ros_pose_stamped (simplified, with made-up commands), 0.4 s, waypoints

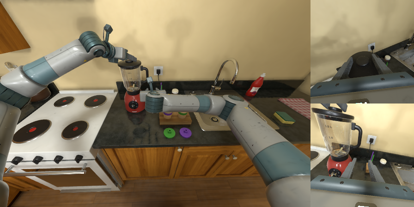R 712 22 227, 94 6 -34, 7 -100 2, 46. L 815 166 388, 86 -29 -42, -31 -95 0, 76. Base. Head 0 38. Camera 143 1 568, 79 0 -62, 0 -100 0
right_pose: {position: {x: 0.7124, y: 0.0222, z: 0.2271}, orientation: {x: -0.817, y: -0.034, z: -0.576, w: 0.015}}
right_gripper: {position: 0.0464}
left_pose: {position: {x: 0.8153, y: 0.1659, z: 0.3884}, orientation: {x: 0.833, y: -0.134, z: 0.530, w: 0.086}}
left_gripper: {position: 0.0759}
base: {forward: 0.0000, left: 0.0000, turn_left: 0.000}
head: {pan: 0.002, tilt: 0.662}

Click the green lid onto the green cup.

right_pose: {position: {x: 0.6558, y: -0.0087, z: 0.1795}, orientation: {x: -0.901, y: -0.083, z: -0.425, w: 0.011}}
left_pose: {position: {x: 0.7958, y: 0.1734, z: 0.3962}, orientation: {x: 0.833, y: -0.134, z: 0.530, w: 0.086}}
